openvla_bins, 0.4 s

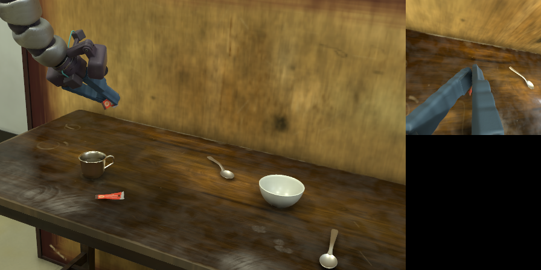R -249 -101 1374, 50 43 75, 87 -23 -44, 1. Camera 592, 6 -93 -37

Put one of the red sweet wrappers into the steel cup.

113 142 96 144 144 160 1
